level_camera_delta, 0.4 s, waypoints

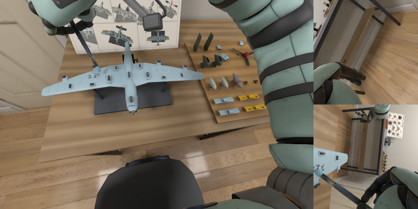R -152 141 221, -39 74 55, -82 0 -57, 0, tips 15 29 91, 16 45 92, 6 37 56. L -544 386 -198, 5 98 -22, 100 -4 2, 81, tips 13 10 103, 18 -89 104, 3 -90 105. Base. Camera 1155, 6 91 42, 100 -7 0

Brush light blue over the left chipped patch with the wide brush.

R503503499500500500501t500503499i501497498m500500500 L500500500 B500500500
